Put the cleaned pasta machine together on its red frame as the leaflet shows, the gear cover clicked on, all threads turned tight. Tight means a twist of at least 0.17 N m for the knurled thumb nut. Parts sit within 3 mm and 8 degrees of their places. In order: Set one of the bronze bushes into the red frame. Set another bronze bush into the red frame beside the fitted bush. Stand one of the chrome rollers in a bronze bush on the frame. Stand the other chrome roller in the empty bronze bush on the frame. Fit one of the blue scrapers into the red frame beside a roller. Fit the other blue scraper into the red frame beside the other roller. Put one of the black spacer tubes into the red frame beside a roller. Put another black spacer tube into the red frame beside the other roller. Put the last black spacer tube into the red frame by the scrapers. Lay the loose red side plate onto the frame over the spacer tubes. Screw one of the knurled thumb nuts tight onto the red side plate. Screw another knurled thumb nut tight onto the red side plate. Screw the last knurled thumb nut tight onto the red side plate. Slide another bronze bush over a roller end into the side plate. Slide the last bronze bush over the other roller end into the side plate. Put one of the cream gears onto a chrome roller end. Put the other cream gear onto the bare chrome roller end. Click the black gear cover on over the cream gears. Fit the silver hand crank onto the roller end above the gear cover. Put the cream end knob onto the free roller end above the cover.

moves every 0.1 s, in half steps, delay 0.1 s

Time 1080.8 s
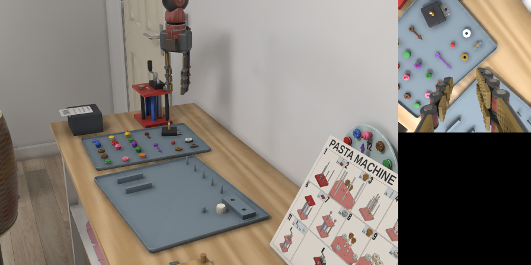C522 R483633666499600501593502463036e398512631

R530510396499530498500
R530510396499528498500
R530510396498528500500
R528514396498528500500
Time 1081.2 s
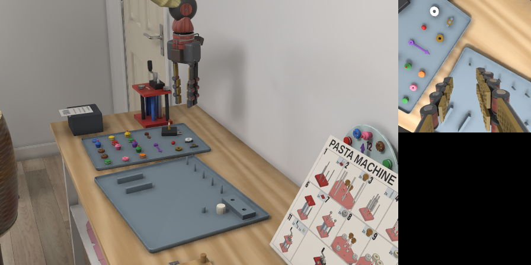C522 R490636644499600501583501444036e402513621

R528516396498528500500
R528518398498528500500
R528518398499528498500
R527518400499528498500
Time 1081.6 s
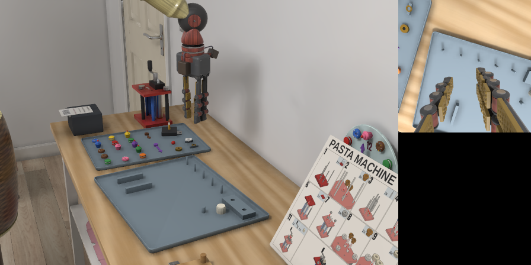C522 R497641621499600501569501428036e407517611

R527520400500528500500
R527524400498528500500
R527528400499528498500
R527530402499526498500
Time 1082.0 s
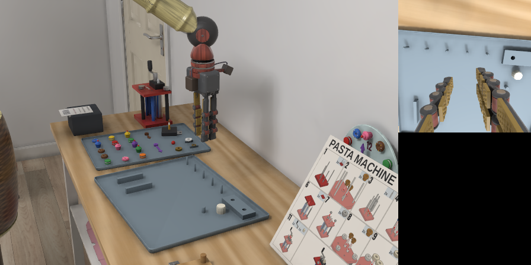C522 R502646602499600501555501416036e411522603

R524532403498526500500
R524540405498526500500
R525546409499526498500
R522552419499522498500
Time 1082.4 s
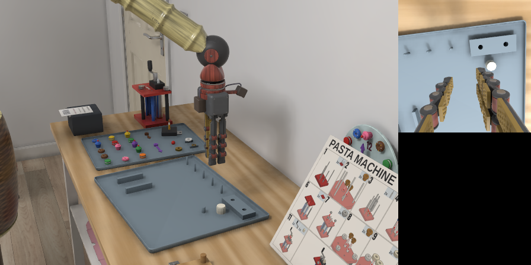C522 R509656579499600501535501406036e418534590

R519556433499518498500
R511558455499512498500
R504556476499508498500
R500542494
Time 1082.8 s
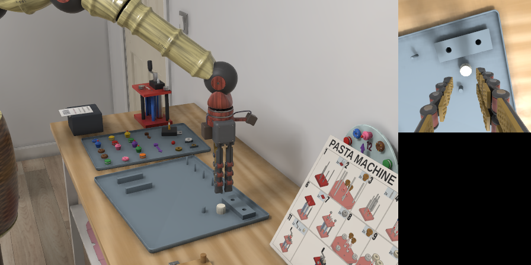C522 R513669568500600501525501403036e423545584

R498526501
R498510501
hold
hold
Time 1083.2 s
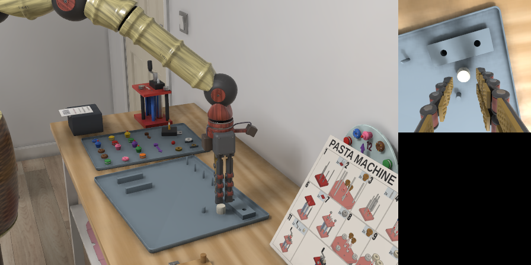C522 R513673568500600500525500403036e424548583

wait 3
R497496505
R494494507
R495494505
hold
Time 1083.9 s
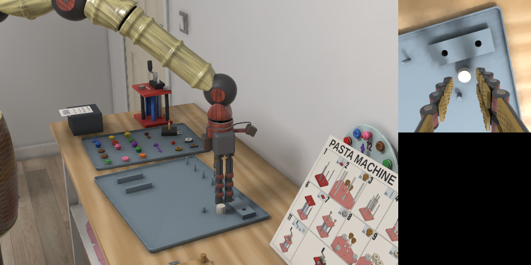C522 R512673569500600500525500403036e423547584

hold
R498508500
R498520500
R498530500
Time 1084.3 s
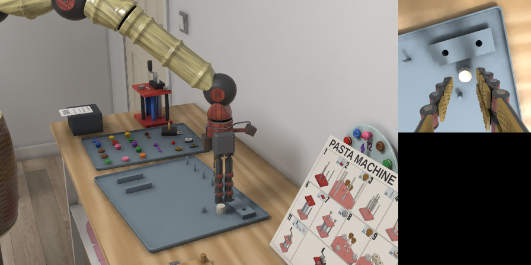C522 R512675569500600500525500403036e424549584

R500530500
R498526500
R496518501
hold
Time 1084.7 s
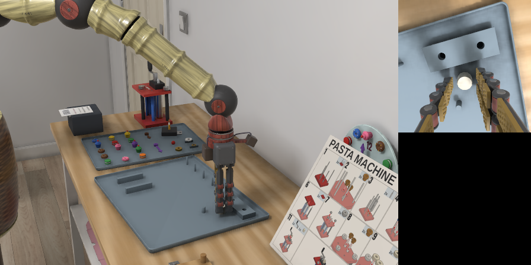C522 R513682568500600500525500403036e425554583

R498498501
hold
hold
R496496499500500500483
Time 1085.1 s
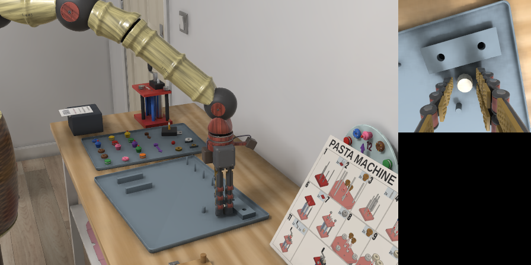C522 R513682569500600500525500403036e426554584

hold
hold
hold
hold
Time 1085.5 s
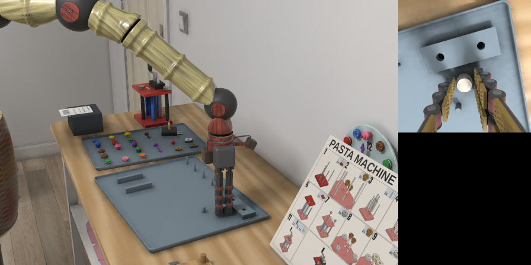C522 R513682568500600500525500403023e426554583

hold
R498494501
R498480501500500500496
R497462505500498500500
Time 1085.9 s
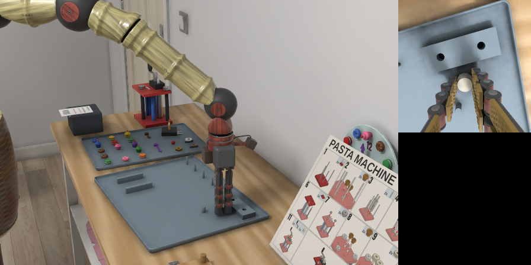C522 R513682568500600500525500403022e425553584

R491442518500494500500
R484432537500492500500
R479430561500486500500
R474434578500482502500
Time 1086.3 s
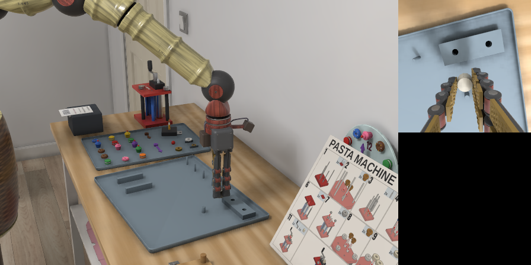C522 R510669576501600500532500405022e421542588

R471440592500478502500
R469444598500476502500
R467450599502476500500
R467454601502476500500
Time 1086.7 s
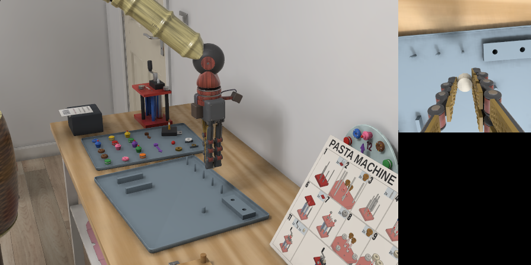C522 R505658596501600499547499412022e416529599

R466458603501476502500
R466460605501474502500
R466464605502474500500
R466464605502474500500
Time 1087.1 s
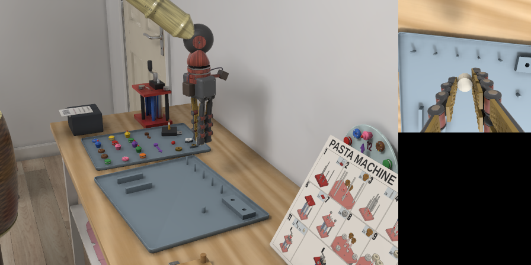C522 R498650618500600500563500422022e410521610

R466466605500474502500
R468468605500474502500
R467470607502476500500
R465470607502476500500
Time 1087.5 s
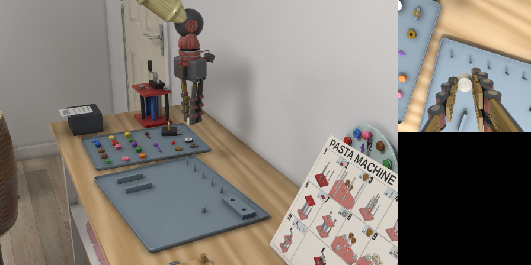C522 R492644638500600499575500434022e406518618

R463472606502474500500
R465472607502474500500
R467472607502474500500
R467474607500474500500
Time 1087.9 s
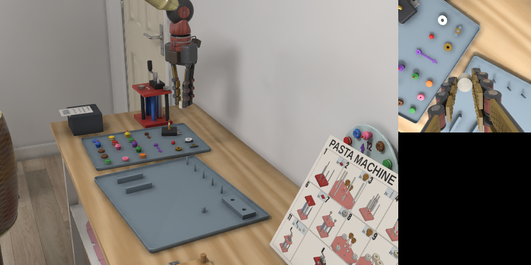C522 R484638664500600500587500452022e399514631

R465476607500474500500
R465476607502474500500
R465476607502474500500
R466478605502474500500
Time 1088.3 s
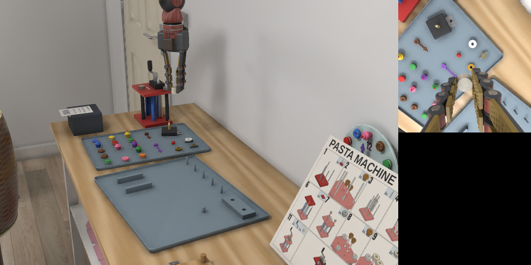C522 R477634688500600499595500470022e395515642

R466482605502474500500
R468482605502474500500
R467482607500474500500
R466482605500474500500
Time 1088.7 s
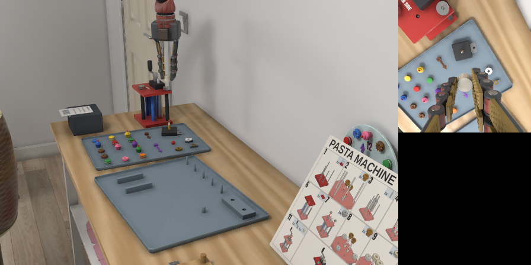C522 R471630711500600499599500489022e393518653

R466484605502474500500
R468488603502474500500
R470490594502476500500
R473494582502480500500
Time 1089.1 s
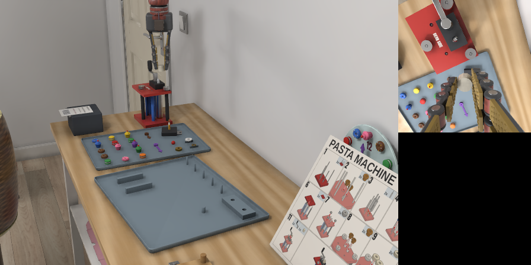C522 R464628734499600499600501508022e390525665

R478500563502484500500
R484506546502488500500
R493524521502494500500
R497538505
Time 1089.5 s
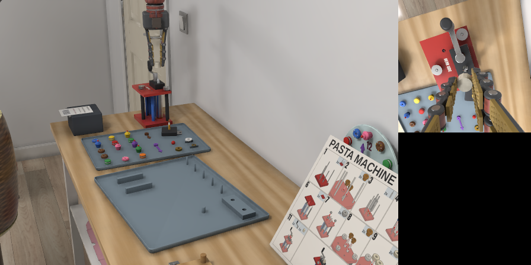C522 R460631745499600499599501517022e390531672

R499540498
R499530496
R499514496
hold
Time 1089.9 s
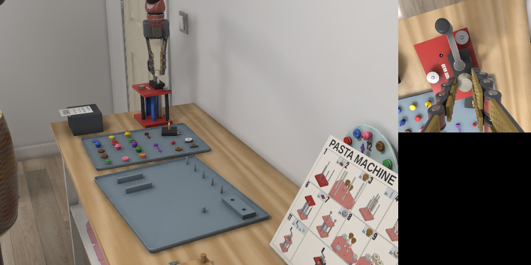C522 R460638745499600499599501517022e391534672

hold
hold
hold
R501496496
R502496492
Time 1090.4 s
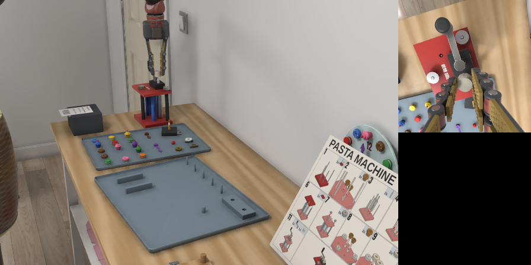C522 R460638745499600499599501517022e391534672

R500496492
hold
hold
hold
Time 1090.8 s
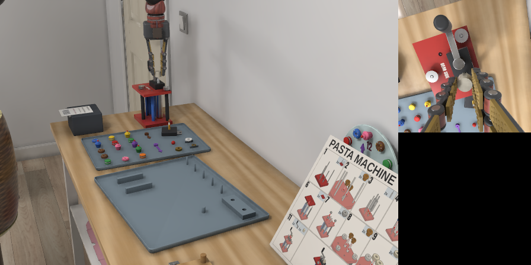C522 R461638744499600499599501517022e391534672

hold
R499502496
R497506495
R497508495
R499506498
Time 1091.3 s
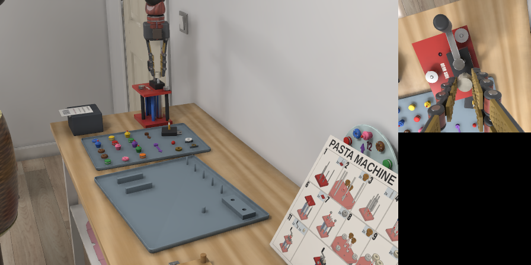C522 R461639744499600499599501517022e391534672

R499506496
R499506496
R499506496
R499506498
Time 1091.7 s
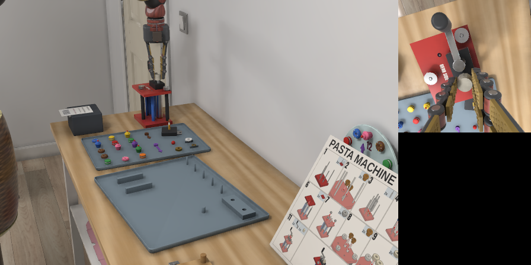C522 R461642744499600499599501517022e392535672

R499506498
R499506496
R499508496
R499506496
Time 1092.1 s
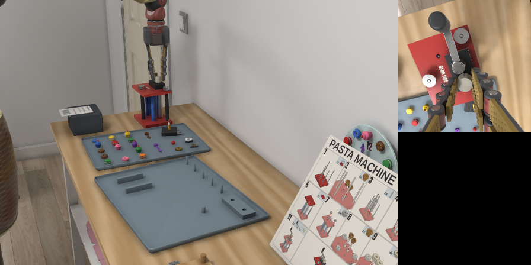C522 R461644744499600499599501517022e392537673

R499502498
R499496496
hold
hold
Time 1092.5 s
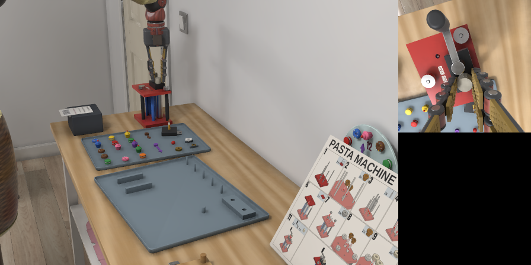C522 R461645744499600499599501517022e392537673

hold
hold
hold
R499496498500500500518
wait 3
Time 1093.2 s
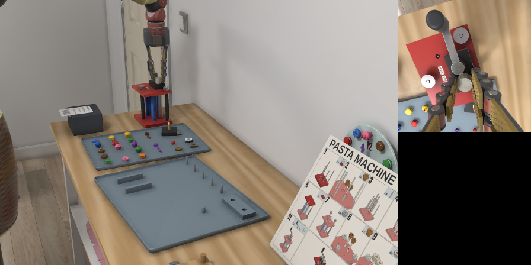C522 R461645744499600499599501517023e392537673

hold
hold
hold
hold
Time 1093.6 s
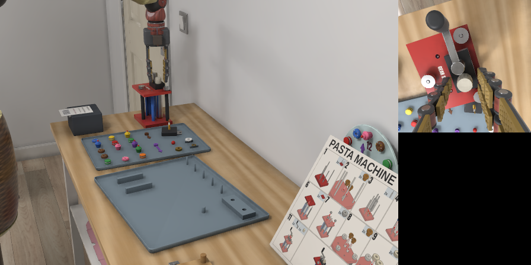C522 R461645744499600499599501517040e392537673

R499490496
R499476496
R497456495
R497438495
R497420495
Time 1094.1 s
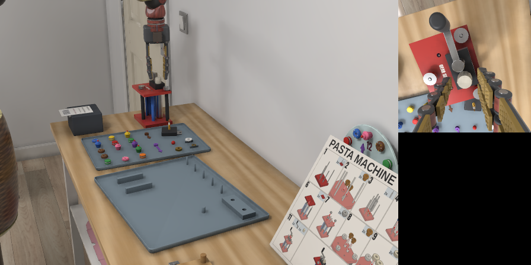C522 R461639744499600499599501517040e391533672

R494404492
R487398486
R477402476
R469418466500498500500
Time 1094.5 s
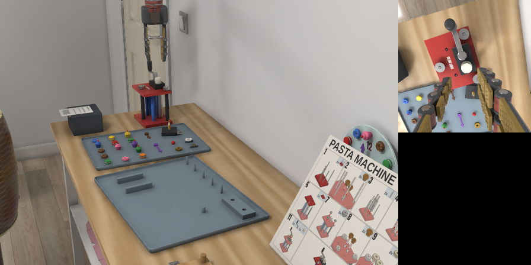C522 R459619742499600500599501517040e386522667

R467446461
R469474466
R481502477
R490512489
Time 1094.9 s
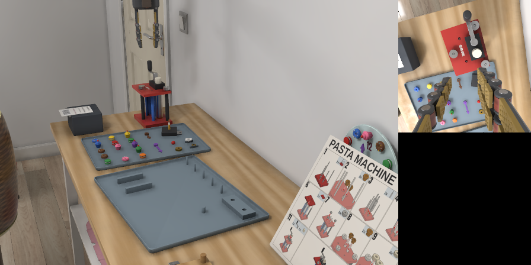C522 R453610736500600500598500518040e382513662

R497510495
hold
hold
hold
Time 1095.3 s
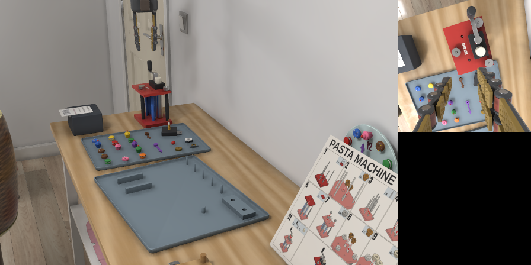C522 R452612735499600499598501518040e381513662

hold
hold
hold
hold
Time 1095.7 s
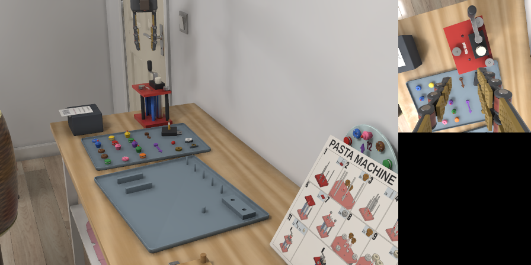C522 R452612735499600499598501518040e381513662

hold
hold
hold
hold
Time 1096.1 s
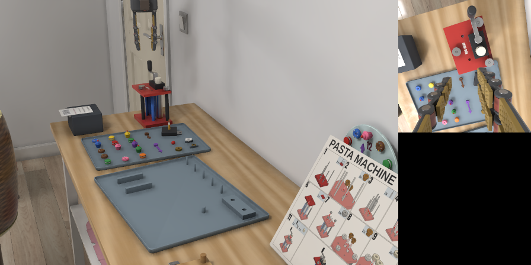C522 R452612735499600499598501518040e381513662

hold
hold
hold
hold
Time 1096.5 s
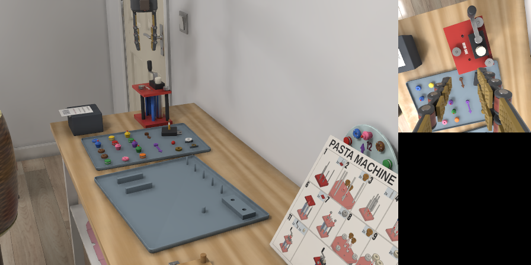C522 R452612735499600499598501518040e381513662

done
